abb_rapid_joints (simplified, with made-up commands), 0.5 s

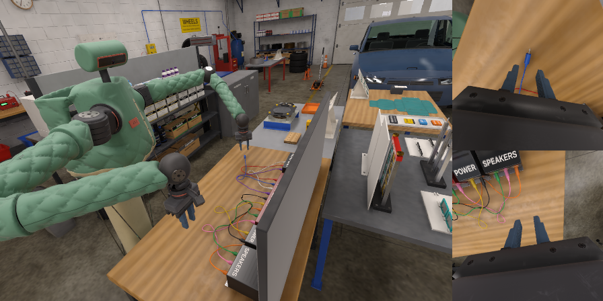R joints 79 93 -80 123 -90 89 -125, 541 -568 281, 0 0 -100, -41 -91 0, 26. L joints 97 49 -123 109 -95 62 -26, 709 261 81, 0 0 -100, 100 6 0, 36. Torso joints 810. Base. Camera 755 -1053 814, -12 86 -49, 99 8 -10
T_ROB_R: MoveAbsJ [79.2,92.7,-80.1,122.8,-90.1,88.7,-125.4], v10, fine, tool0;
T_ROB_R: g_MoveTo 25.5;
T_ROB_L: MoveAbsJ [97.4,48.6,-123.3,109.2,-95.1,61.9,-25.9], v10, fine, tool0;
T_ROB_L: g_MoveTo 36.4;
Set_torso [809.6];
Set_base [0.0,0.0,0.0];

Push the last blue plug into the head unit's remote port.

T_ROB_R: MoveAbsJ [79.2,92.8,-80.0,122.9,-90.1,88.7,-125.3], v10, fine, tool0;
T_ROB_L: MoveAbsJ [96.6,48.3,-123.4,108.8,-95.7,61.5,-25.8], v20, fine, tool0;
T_ROB_L: g_MoveTo 33.4;
Set_base [0.0,-0.1,0.0];
